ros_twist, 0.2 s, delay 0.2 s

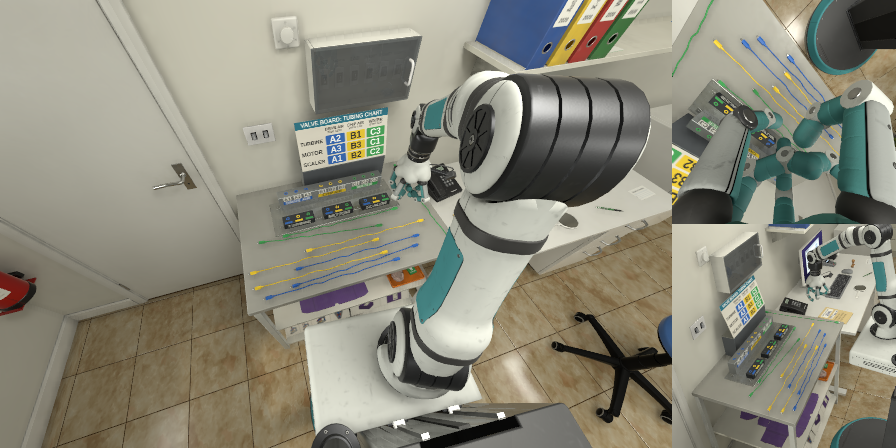R 496 -151 1198, 0 0 -100, 0 100 0, 27, tips 0 -16 145, 26 -8 108, 16 21 108, -12 17 147, 20 7 93. Base. Camera 13 170 1770, 58 -12 -81, -20 -98 0

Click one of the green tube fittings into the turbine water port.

twist: {linear: {x: -0.001, y: 0.000, z: 0.000}, angular: {x: 0.00, y: 0.00, z: 0.00}}
gripper: {position: 0.026}
thumb: {thumb_x: 0.000, thumb_y: 0.000, thumb_z: 0.000}
index: {index_x: 0.000, index_y: 0.000, index_z: 0.000}
middle: {middle_x: 0.000, middle_y: 0.000, middle_z: 0.000}
ring: {ring_x: 0.000, ring_y: 0.000, ring_z: 0.000}
little: {little_x: 0.000, little_y: 0.000, little_z: 0.000}
cmd_vel: {linear: {x: 0.096, y: -0.136}, angular: {z: 0.20}}
